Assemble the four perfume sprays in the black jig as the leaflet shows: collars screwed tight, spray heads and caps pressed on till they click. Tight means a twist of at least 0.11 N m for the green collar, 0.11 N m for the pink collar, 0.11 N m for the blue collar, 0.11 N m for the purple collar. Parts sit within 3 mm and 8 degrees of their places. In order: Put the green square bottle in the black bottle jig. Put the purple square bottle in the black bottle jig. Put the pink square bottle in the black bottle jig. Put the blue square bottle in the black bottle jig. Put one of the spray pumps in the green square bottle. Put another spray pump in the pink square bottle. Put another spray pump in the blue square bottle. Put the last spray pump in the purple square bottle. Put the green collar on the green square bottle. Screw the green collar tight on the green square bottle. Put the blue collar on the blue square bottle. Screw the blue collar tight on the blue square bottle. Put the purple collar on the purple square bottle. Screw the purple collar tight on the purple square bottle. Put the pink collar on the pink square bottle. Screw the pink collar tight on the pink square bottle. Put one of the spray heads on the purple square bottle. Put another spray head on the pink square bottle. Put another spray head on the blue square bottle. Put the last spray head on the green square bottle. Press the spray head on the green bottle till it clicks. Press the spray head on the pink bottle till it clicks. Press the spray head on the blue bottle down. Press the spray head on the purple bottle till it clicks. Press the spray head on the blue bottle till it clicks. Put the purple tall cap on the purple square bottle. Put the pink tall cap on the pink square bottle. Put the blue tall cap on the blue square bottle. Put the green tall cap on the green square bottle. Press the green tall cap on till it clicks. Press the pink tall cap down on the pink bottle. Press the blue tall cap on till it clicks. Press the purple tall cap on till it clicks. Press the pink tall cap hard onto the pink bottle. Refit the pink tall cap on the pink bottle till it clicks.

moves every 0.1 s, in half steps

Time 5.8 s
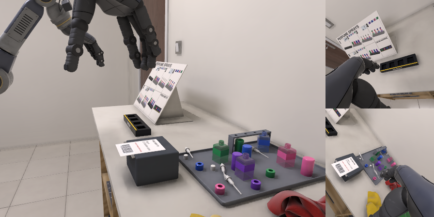C514 R477507332500600500573500569096t515488623i521606624m504606625r487607622l472604602e438523285 L430512448500600500427500432096t515512623i521394624m504394625r487393622l472396602e366523420

R496498500 L496498500
R497492501 L497494501
R497478501e502480501 L497480501e502480501
R497462501e500464500 L496462498e500464500
R496452500e500456500 L496452498e500454500
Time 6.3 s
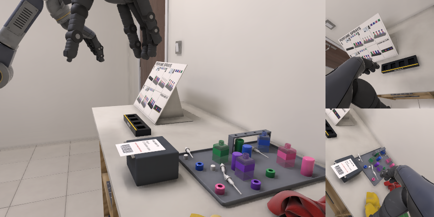C514 R478501333500600500573500569096t515488623i521606624m504606625r487607622l472604602e438518285 L430507448500600500427500432096t515512623i521394624m504394625r487393622l472396602e367519420

R494452499e502456501 L496454500e500456500
R496460500e499462502 L497460501e500460500
R497476501e496476503 L497474501e498472499
hold
hold
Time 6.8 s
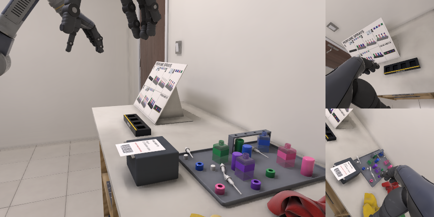C514 R477494333500600500573500569096t515488623i521606624m504606625r487607622l472604602e437510285 L430500448500600500427500432096t515512623i521394624m504394625r487393622l472396602e366511420

hold
hold
hold
B502499502
B508495508
B518489517
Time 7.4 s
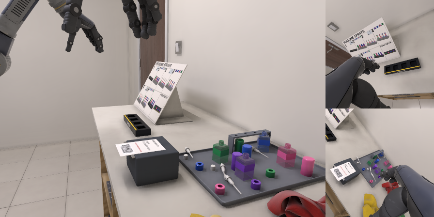C514 R478494334500600500572500569096t515488623i521606624m504606625r487607622l472604602e440510286 L430499449500600500428500431096t515512623i521394624m504394625r487393622l472396602e367511421

B528483527
B537479536
R507502504 B544475543
B549473547
B552471550
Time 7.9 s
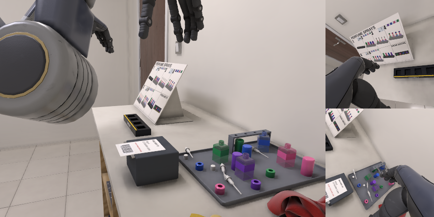C514 R499494358500600500563500577096t515488623i521606624m504606625r487607622l472604602e469510309 L437500466500600500436500423096t515512623i521394624m504394625r487393622l472396602e379511431

B553471552
B552471551
B549473548
B544475543
B537479536
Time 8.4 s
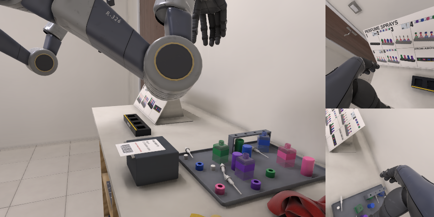C514 R525495402500600500546501589096t515488623i521606624m504606625r487607622l472604602e502510344 L442500496500600500453500412096t515512623i521394624m504394625r487393622l472396602e391511448

B529483528
B519489519
B509494510
hold
hold
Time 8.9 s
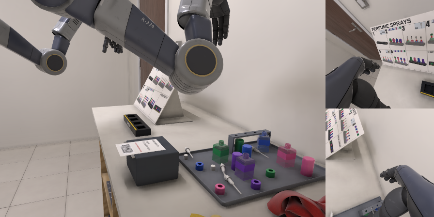C514 R530494416500600500541500591096t515488623i521606624m504606625r487607622l472604602e512510357 L442500504500600500459500409096t515512623i521394624m504394625r487393622l472396602e394511454

hold
hold
hold
hold
hold
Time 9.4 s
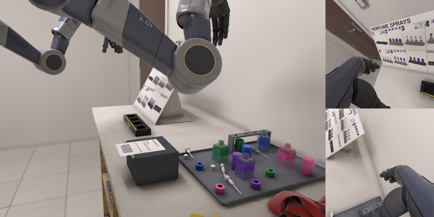C514 R530494416500600500541500591096t515488623i521606624m504606625r487607622l472604602e512510357 L442500504500600500459500409096t515512623i521394624m504394625r487393622l472396602e394511453

hold
hold
R511498474500494500500e501492469 L468498513503506495500
R527500449497488501500e501482433 L440500532507512490500
R536500427497480501500e496472412 L412500546511520483500
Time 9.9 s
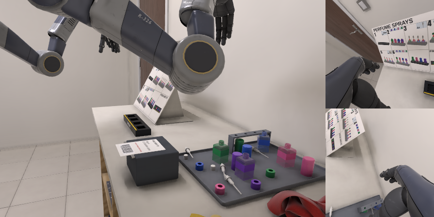C514 R533494411499600499537501593096t515488623i521606624m504606625r487607622l472604602e512508350 L437500508503600503455504411096t515512623i521394624m504394625r487393622l472396602e390513455

R541508418496472500500e488470403 L396500551514526478500
R534544432495464502500e476484413 L385510555515532472500
R521586457495458502500e467512442 L391528553515538467500
R510608481493456501500e469536477 L419568543512542464500
R504614493491454500500e473542499 L447604528512544461500
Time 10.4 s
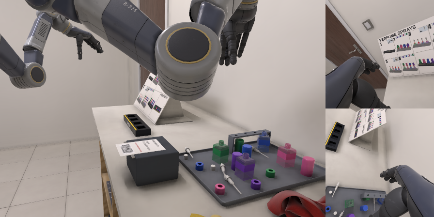C514 R541510396500600493503507600096t515488623i521606624m504606625r487607622l472604602e506508331 L411507521532594510434530431096t515512623i521394624m504394625r487393622l472396602e372526453

R501614498492454498500e477542508 L469624515508542459500
R498612499493456496500e478538511 L484626505506540458500
R496610500495460497500e481532510 L491624500503538461500
R496604500495462497500 L493620501500536466500
R496594498495470497500 L495610502499530472500
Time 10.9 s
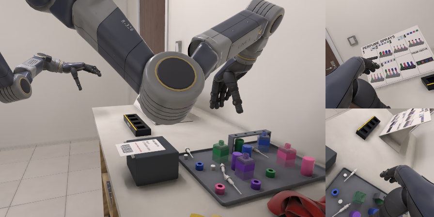C514 R542541395505599488464513592096t515488623i521606624m504606625r487607622l472604602e500518334 L408540523565576495429557459096t515512623i521394624m504394625r487393622l472396602e363535445

R496580500496478498500 L496596503499524477500
R496564500498484499500 L497578501499516486500
R498548499499490497500 L498558499498510490500
R497526496 L497532496
R497508496 L497510496
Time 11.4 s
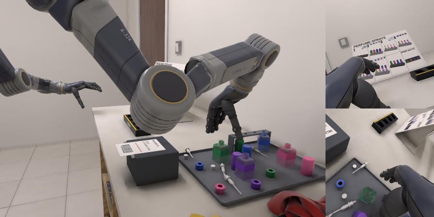C514 R542558396508599486452516586096t515488623i521606624m504606625r487607622l472604602e496523335 L408559524574566484433567468096t515512623i521394624m504394625r487393622l472396602e360530452

hold
hold
hold
hold
R498496499
L496496498
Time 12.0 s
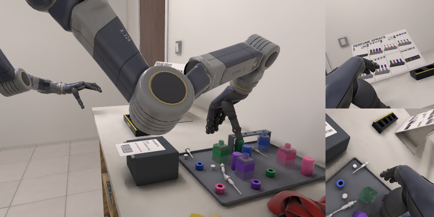C514 R542558396508599486452516587096t515488623i521606624m504606625r487607622l472604602e496523335 L408559523573566484433566468096t515512623i521394624m504394625r487393622l472396602e360530452

R496496498
hold
hold
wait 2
Ri501500500r500494501l500499500
R498498499i502500500m501500500r500467498l502482507
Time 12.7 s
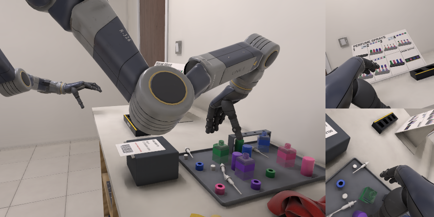C514 R541557395508599486452516587096t515488623i522605624m504606625r487602622l472603603e496523335 L408559523573566484433566468096t515512623i521394624m504394625r487393622l472396602e360530452

Rm502500500r502439474l505451500
Ri502500500r502446453l507438474
Rr504472453l505458454
Rr502494475l503487462
Rr500499493l501500483
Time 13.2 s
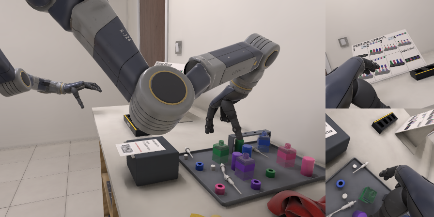C514 R542557396508599486452516587096t515488623i524605624m506606625r490540571l478539564e496523335 L408559523573566484433566468096t515512623i521394624m504394625r487393622l472396602e360530452

Rr500500494l501500494
Rt500507501i500490501m500492500l500500496
R500500500t500512501i500485501m500488500
R499502502499500502500t500512501i500487500m500488500
Rt500512500i500489500m500488500
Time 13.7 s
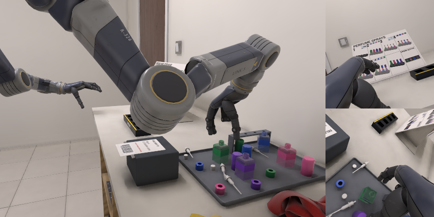C514 R542558396507599486452516586076t515500624i524590625m506593625r490540566l478539559e497522336 L408559523573566484433566468096t515512623i521394624m504394625r487393622l472396602e360530452

Rt500513500i500488500m500488500
Rt500513500i500494500m500488500
Rt500505500i500495500m500495500
Rt500504500i500497500m500495500
Rt500501500i500499500m500499500
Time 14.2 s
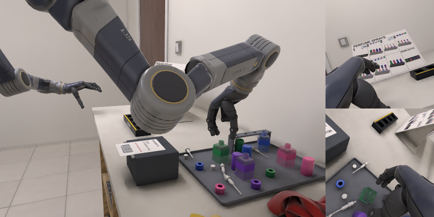C514 R542558396507599486452516586052t515513624i524579625m506580625r490540566l478539559e497522336 L408558523573566484433566468096t515512623i521394624m504394625r487393622l472396602e360530452

Rt501514498i499493499m500492498r500500498l501500499
Rt500502500i500498500m500499500r500501500l501500500
Rt501513498i499493499m500493499r500500499l500500499
Rt499495501i500503501m501502501r500500501l500500501
R496506498i500503500
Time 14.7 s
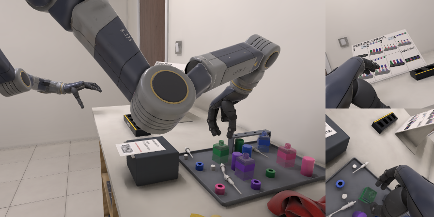C514 R542558396507599486452516586040t515521624i523576625m506576625r490540566l479539559e497522336 L408559523573566484433566468096t515512623i521394624m504394625r487393622l472396602e360530452

R494518499501498498500
R494530499t500497500e490506497
R496534500
R496532498
R496524500
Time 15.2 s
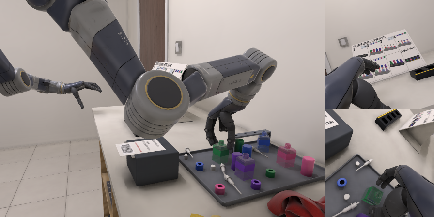C514 R541566396508599486452516586047t515516624i523578625m507578625r490540566l479539560e494524336 L408559523573566484433566468096t515512623i521394624m504394625r487393622l472396602e360530452

R496514498
R498506499
hold
hold
Rt500508500i500493500m500492500
Rt500512500i500488500m500488500
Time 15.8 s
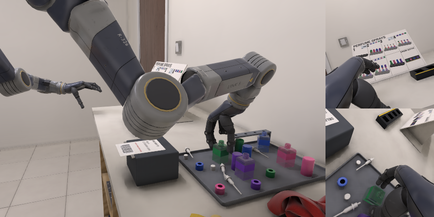C514 R541568396508599486452516586044t515517624i523577625m507576625r490540566l479539560e494525336 L408559523573566484433566468096t515512623i521394624m504394625r487393622l472396602e360530452

hold
Rt501509498i500496499m499496498r500500499l500500499
Rt502524492i499491497m499490495r500500497l500500498
Rt504538484i498484495m499483492l501500497
Rt504538483i498481494m499481492r500500497
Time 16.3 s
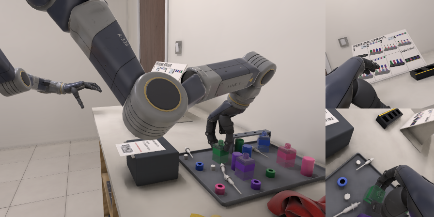C514 R541568396508599486452516586027t515527624i524569625m506569625r490540564l479539558e494525336 L408559523573566484433566468096t515512623i521394624m504394625r487393622l472396602e360530452

Rt504539482i498478493m499479491r500500497l501501497
Rt504537483i498479493r500500497
Rt504534485i497480494m499480492r500500497l500500498
Rt503531488i497484495m499484494r500500497l500500498
Rt503526490i498486496m500486495l500500498
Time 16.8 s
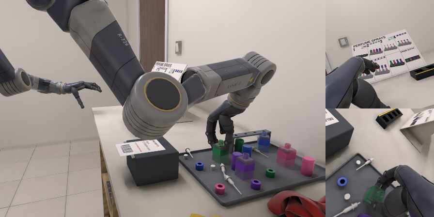C514 R541567396508599486452516586026t515527624i523569625m505568625r490540560l479540554e494525336 L408559523573566484433566468096t515512623i521394624m504394625r487393622l472396602e360530452

Rt502523492i499488497m500488496r500501498l500501498
R494486503t501519494i499489497m500489496r500501498l500501498
R485462515t501518495i499490498m500489497
R470446536r499501499l500501499
R449450563t501520494
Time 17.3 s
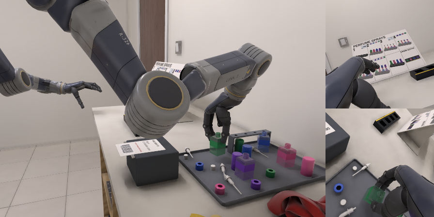C514 R538561400508599486452516586027t515526624i523568625m506568625r490541557l478541551e495525337 L408558523573566484433566468096t515512623i521394624m504394625r487393622l472396602e360530452

R433464584500502500500t502522493i499489497m499489496r499502499e507508529
R423480595502504501500t502523493e506510535
R420492600502506501500t502524492m500488495e504512543
R420498600t502525492i499488497e505510550
R420498600500504500500e509506557
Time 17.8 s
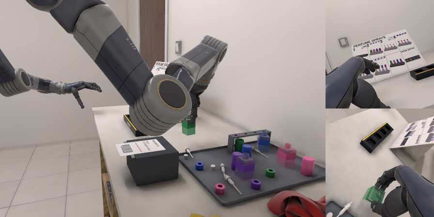C514 R518556426507599486454516588027t515526624i524568625m507568625r490543556l478542551e496527347 L408559523573566484433566468096t515512623i521394624m504394625r487393622l472396602e360530452

R420498600500506500500e510504562
R420498600503506499500e510500566
R421498599503506499500t502524493i498489497e510494571
R423498599500506500500e509490577
R423498599502506501500e507486585
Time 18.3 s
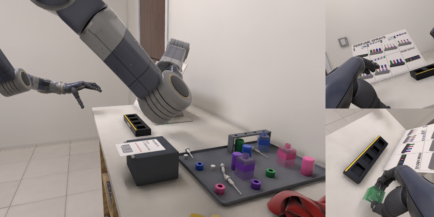C514 R497556453507599485459516590027t515526624i523568625m507568625r490543556l478542551e499526366 L408559523573566484433566468096t515512623i521394624m504394625r487393622l472396602e360530452

R423498599503506499500t502522493i499490497m499489496e504482588
R423498599503506499500t502521493m499490496e497478591
R423498599t502520494i499491497
R424498598500504500500t502521494i499490497
R426498592500506500500t502523493i499489497m499489496
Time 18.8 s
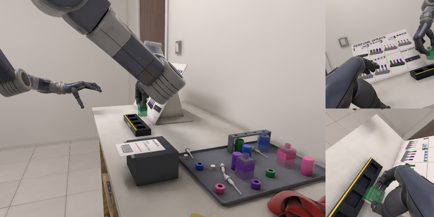C514 R475556481506599485463516591027t515526624i524568625m507568625r490543556l478542551e497520392 L408559523573566484433566468096t515512623i521394624m504394625r487393622l472396602e360531452

R436500584503504499500t502524492i499488497m499488496
R448506568
R465514549503502499500i498488497 L500498496
R481516528
R494508511
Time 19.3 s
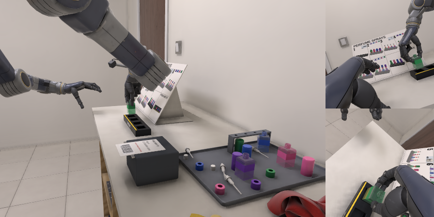C514 R462559498506599485465516592027t515527624i523568625m506568625r490543556l478542551e489515407 L408559523573566484433566467096t515512623i521394624m504394625r487393622l472396602e360531452

R500500500
hold
Rt502523493i499488497
hold
hold
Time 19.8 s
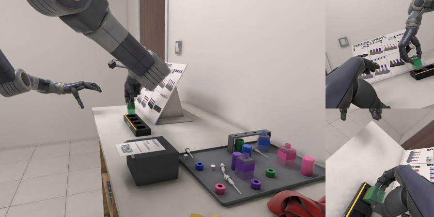C514 R462559498506599486466516593027t515526624i524568625m506568625r490543556l478542551e489515407 L408559523573566484433566468096t515512623i521394624m504394625r487393622l472396602e360531452

R502500496t502522493i499489497
Rt502521494m500489496
R502498496
hold
Rt502521494i498490497
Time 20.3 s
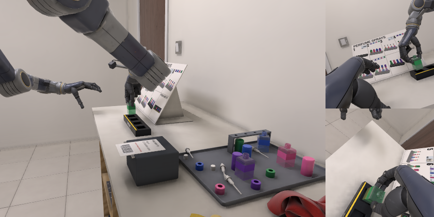C514 R462559498506599486465515593027t515526624i524568625m507568625r490543556l478542551e489515407 L408559523573566484433566468096t515512623i521394624m504394625r487393622l472396602e360531452

hold
R502498496501502503500e505496498
R503500495502504505500
R503504495
R500508496
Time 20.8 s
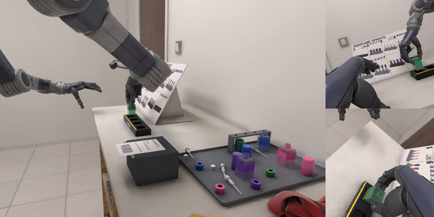C514 R463560498503599486467514593027t515526624i523568625m507568625r490543556l478542551e490516406 L408559523573566484433566468096t515512623i521394624m504394625r487393622l472396602e360531452

R499512497
R498516499
R499516497
R499516497
R501516498
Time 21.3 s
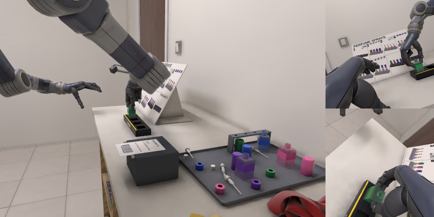C514 R463565498503599486467514593027t515526624i523568625m507568625r490543556l478542551e489517405 L408559523573566484433566468096t515512623i521394624m504394625r487393622l472396602e360531452

R501512498
R499508497
R499504497
hold
Rt503522493m499489496
hold
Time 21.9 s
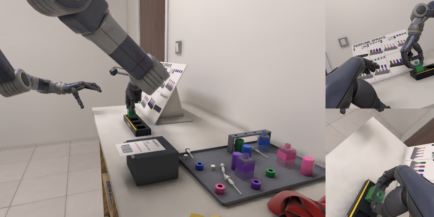C514 R462566498503599486467514593027t515526624i523568625m507568625r490543556l478542551e488518405 L408559523573566484433566468096t515512623i521394624m504394625r487393622l472396602e360531452

hold
Rt501513497i500494499m500494498
Rt500501500i500499500m500499500
R501498498t500499500i500501500m500501500
R499492497t500498500i500503500m500503500
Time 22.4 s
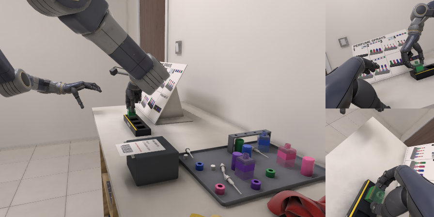C514 R463566498503599486467514593030t515524624i523569625m507569625r490543556l478542551e488518405 L408559523573566484433566468096t515512623i521394624m504394625r487393622l472396602e360531452

R499468497t500497500i500504500m500504500
R504444497502498501500t500493500i500507500m500507500r500499502l500499501
R518440475502492501500t500492500i500506500m500507500r500500504l501498503
R535450446500484500500r500499503l501498505e536494467
R553468421500476500500i500502500r500499506l500499503e541506443
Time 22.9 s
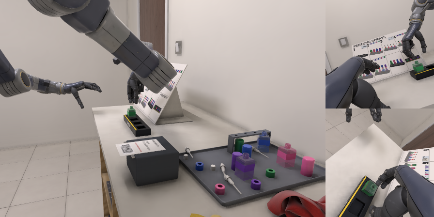C514 R468554491505599487459513590047t515516624i523577625m507578625r490542560l479540555e493516402 L408559523573566484433566467096t515512623i521394624m504394625r487393622l472396602e360531452

R566486406500470500500l500500502e537516429
R569498399498468499500r500499505l500500502e529520423
R567500398498464499500r500500502e526514425
R567500399498462499500r500500502l500500502
R567500399498460499500r500500501
